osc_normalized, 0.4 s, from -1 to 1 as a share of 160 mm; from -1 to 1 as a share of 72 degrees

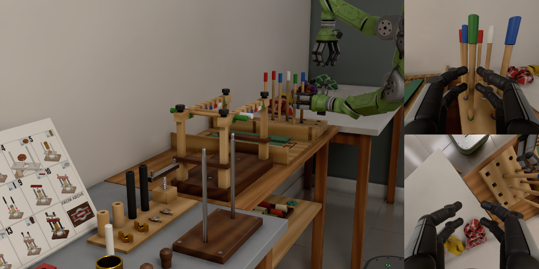R 503 -349 1037, 1 3 -100, 56 83 4, 33, tips 18 -25 147, 18 25 147, -18 24 146, -18 -25 147. L 550 -108 913, 97 -24 0, -24 -97 0, 15, tips 18 16 147, 18 -15 147, -18 -15 147, -18 15 147. Base. Camera -85 1771 1301, 48 -84 -26, -87 -49 -2

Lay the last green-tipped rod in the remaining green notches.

[0.000, 0.000, 0.000, 0.000, 0.000, 0.000, 0.48, 0.000, 0.000, 0.000, 0.000, 0.000, 0.000, 0.000, 0.000, 0.000, 0.000, 0.000, 0.000, 0.000, 0.000, 0.000, 0.000, 0.000, 0.000, 1.00, 0.000, -0.025, -0.005, 0.000, 0.031, -0.010, 0.000, 0.032, -0.010, 0.000, -0.032, -0.010, 0.000, 0.000, 0.000]
